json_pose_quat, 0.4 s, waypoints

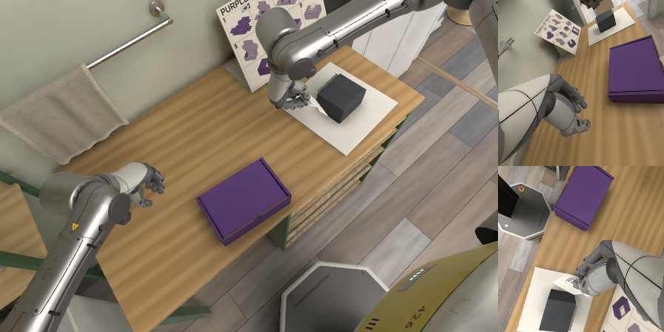R 572 -225 1023, -17 -69 -70, 18 68 -71, 0, tips 17 43 134, 24 55 135, 6 56 134, -11 52 131. L 633 237 974, -4 8 -100, -49 87 9, 23, tips 15 -30 134, 25 -70 136, 6 -69 136, -11 -70 132. Base. Camera 246 156 1627, 40 -22 -89, -62 -78 -9
{"right": {"position": [0.572, -0.225, 1.023], "rotation": [0.045, -0.120, -0.915, 0.383], "gripper": 0.000, "thumb": [0.017, 0.043, 0.134], "index": [0.024, 0.055, 0.135], "middle": [0.006, 0.056, 0.134], "ring": [-0.011, 0.052, 0.131]}, "left": {"position": [0.633, 0.237, 0.974], "rotation": [0.011, 0.252, -0.967, -0.043], "gripper": 0.023, "thumb": [0.015, -0.030, 0.134], "index": [0.025, -0.070, 0.136], "middle": [0.006, -0.069, 0.136], "ring": [-0.011, -0.070, 0.132]}, "base": [0.000, 0.000, 0.000]}

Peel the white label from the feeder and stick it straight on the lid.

{"right": {"position": [0.549, -0.122, 1.023], "rotation": [-0.073, 0.173, -0.907, 0.378], "thumb": [0.015, 0.057, 0.129], "index": [0.023, 0.047, 0.132], "middle": [0.006, 0.051, 0.132], "ring": [-0.011, 0.051, 0.131]}, "left": {"position": [0.634, 0.237, 0.974], "rotation": [0.011, 0.254, -0.966, -0.043], "gripper": 0.010, "thumb": [0.016, -0.040, 0.132], "index": [0.025, -0.062, 0.134], "middle": [0.006, -0.063, 0.135], "ring": [-0.011, -0.066, 0.132]}}
